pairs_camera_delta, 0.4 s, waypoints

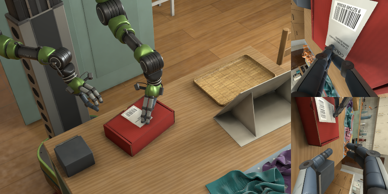R -197 32 1645, 72 67 -19, 25 -50 -83, 35, tips 0 -26 146, 12 26 147, -12 25 146. L 11 83 1692, -19 98 10, 40 -2 91, 0, tips 0 -22 141, 12 -22 157, -12 -24 158. Base. Camera 1293, -7 -73 -68

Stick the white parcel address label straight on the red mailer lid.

R: position x=+0 y=+0 z=+0 rotation rx=+0.0 ry=+0.0 rz=+0.1 grip=-1 thumb thumb_x=+0 thumb_y=+0 thumb_z=+0 index index_x=+0 index_y=+0 index_z=+0 middle middle_x=+0 middle_y=+0 middle_z=+0 | L: position x=+3 y=+5 z=+1 rotation rx=+0.6 ry=+0.1 rz=-0.4 thumb thumb_x=+0 thumb_y=-10 thumb_z=-8 index index_x=+0 index_y=+41 index_z=-14 middle middle_x=+0 middle_y=+7 middle_z=-1 | base forward=+0 left=+0 turn_left=+0.0
